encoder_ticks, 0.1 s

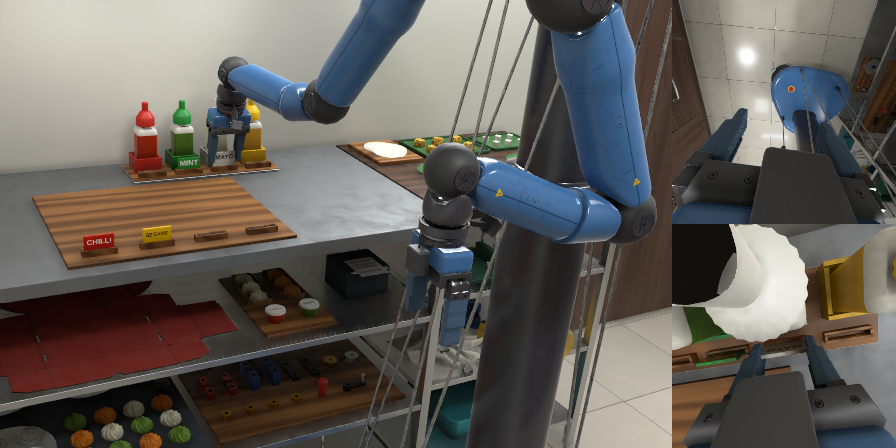R joints 70 28 67 -4 -81 15, 263 -766 50, 2 -26 -97, -100 -9 0, 55. L joints 0 -33 145 0 -112 0, 222 216 114, 0 0 -100, 0 -100 0, 94. Torso joints 753. Base. Camera 779 1113 673, -37 -85 -38, -92 38 7
2847,2369,2809,2005,1131,2216,55,2049,1672,3699,2048,773,2047,94,753,0,0,2048

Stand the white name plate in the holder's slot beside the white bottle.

2847,2370,2795,2006,1145,2217,51,2049,1672,3699,2048,773,2047,94,753,0,0,2048
